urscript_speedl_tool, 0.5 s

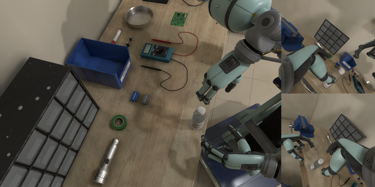R 160 538 283, 0 100 0, -92 0 -40, 60, tips 15 9 124, 23 84 125, 7 85 125, -10 41 66. L 163 629 191, -38 31 87, 92 0 40, 72, tips 15 -4 125, 24 -90 125, 6 -90 125, -10 -40 66. Camera 771, -10 87 48, 99 12 0

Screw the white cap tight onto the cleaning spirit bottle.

halt
